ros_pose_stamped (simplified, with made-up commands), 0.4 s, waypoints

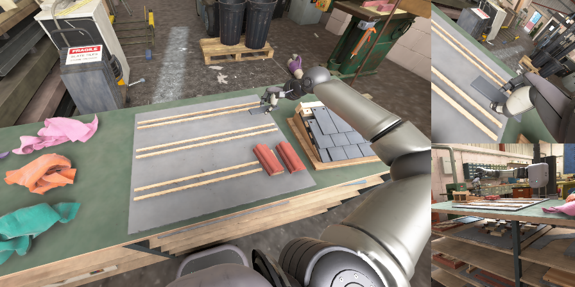R 547 -318 940, 0 26 -96, 100 4 1, 13, tips 13 21 104, 14 56 105, 6 38 52, -8 36 47. Base. Head -14 53. Camera 123 -21 1357, 59 -15 -80, -25 -97 0
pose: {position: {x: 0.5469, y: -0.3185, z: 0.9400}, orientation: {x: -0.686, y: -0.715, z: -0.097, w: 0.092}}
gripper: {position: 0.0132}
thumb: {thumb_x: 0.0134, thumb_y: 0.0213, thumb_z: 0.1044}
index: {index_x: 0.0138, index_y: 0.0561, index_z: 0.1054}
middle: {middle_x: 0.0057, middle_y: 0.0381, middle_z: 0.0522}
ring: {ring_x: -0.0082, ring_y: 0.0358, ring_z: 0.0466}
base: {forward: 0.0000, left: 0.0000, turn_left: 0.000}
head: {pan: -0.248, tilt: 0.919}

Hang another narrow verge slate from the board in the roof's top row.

pose: {position: {x: 0.4929, y: -0.3345, z: 0.9625}, orientation: {x: -0.444, y: -0.886, z: -0.067, w: 0.116}}
gripper: {position: 0.0000}
thumb: {thumb_x: 0.0158, thumb_y: 0.0412, thumb_z: 0.0983}
index: {index_x: 0.0159, index_y: 0.0371, index_z: 0.0990}
middle: {middle_x: 0.0057, middle_y: 0.0382, middle_z: 0.0521}
